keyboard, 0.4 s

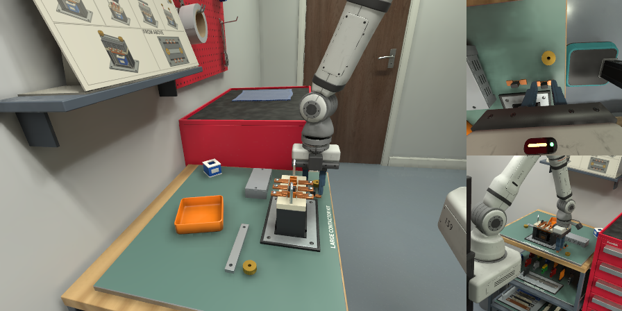R 188 363 572, 0 100 0, 96 0 -27, 28. Base. Camera 1199, -3 40 92, 100 7 0

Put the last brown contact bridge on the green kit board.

> r31
